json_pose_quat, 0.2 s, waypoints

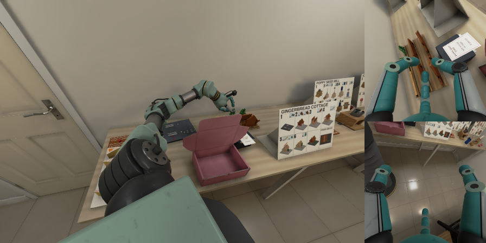R 235 -399 1253, 59 48 -65, 63 -78 0, 142, tips 0 -82 147, 71 41 147, -71 41 147. L 626 491 1017, 73 -24 -64, -30 -95 1, 30, tips 0 23 147, 20 -12 147, -20 -12 147. Base. Head 62 40. Camera 63 75 1445, 36 68 -64, 88 -47 0
{"right": {"position": [0.235, -0.399, 1.253], "rotation": [0.140, -0.856, -0.305, -0.393], "gripper": 0.142, "thumb": [0.000, -0.082, 0.147], "index": [0.071, 0.041, 0.147], "middle": [-0.071, 0.041, 0.147]}, "left": {"position": [0.626, 0.491, 1.017], "rotation": [0.069, 0.895, -0.136, 0.420], "gripper": 0.030, "thumb": [0.000, 0.023, 0.147], "index": [0.020, -0.012, 0.147], "middle": [-0.020, -0.012, 0.147]}, "base": [0.000, 0.000, 0.000], "head": [1.083, 0.700]}

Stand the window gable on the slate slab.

{"right": {"rotation": [0.139, -0.856, -0.305, -0.393]}, "left": {"position": [0.649, 0.497, 0.970], "rotation": [0.058, 0.900, -0.124, 0.414]}}
